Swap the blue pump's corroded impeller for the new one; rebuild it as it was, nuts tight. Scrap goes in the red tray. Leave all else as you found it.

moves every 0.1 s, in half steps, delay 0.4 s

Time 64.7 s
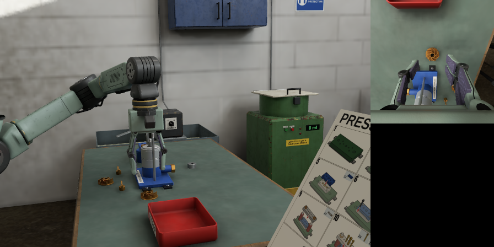C510 R475563486500600500403500476062e421524555

R496472604
R496492613
R495506609
R496536590
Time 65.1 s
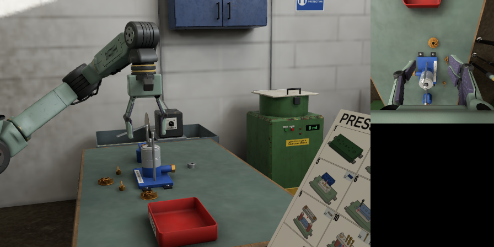C510 R474545498500600500403500477074e415518557

R497568561
R500588531
R499594511
R500574500
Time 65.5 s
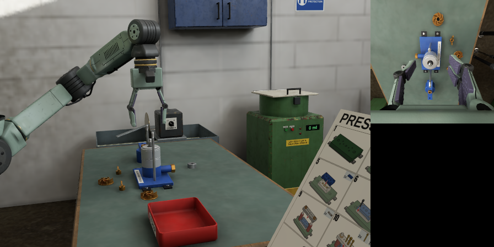C510 R473547520500600499403500476074e406523568

R500550500
R500522500
hold
hold
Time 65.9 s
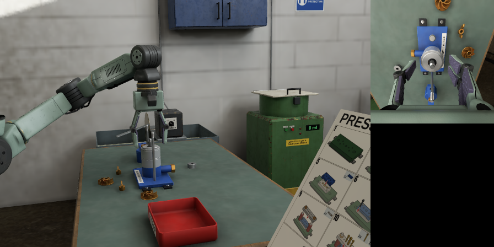C510 R473565524500600500403500476074e404532575

R500498500500500500460
R500500500500500500460
R500500500500500500460
R500500500500500500460
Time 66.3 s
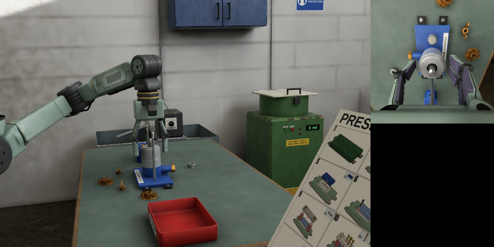C510 R473568524500600500403500476074e404534576

R500500500500500500460
R499500498500500500490
R499500498500500500490
R500500500500500500490
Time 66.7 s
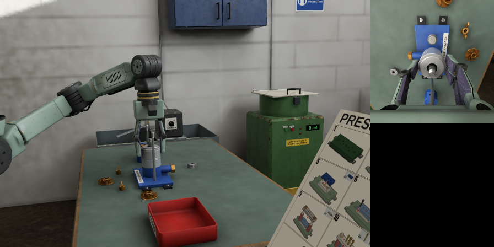C510 R473568524500600500403500476057e404533576

hold
hold
hold
hold
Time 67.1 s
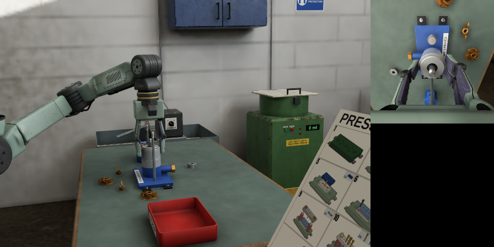C510 R473568524500600500403500476057e404533576

R500470500
R500438500
R499410498
R497398503
R477410523
R453434543
R434464565
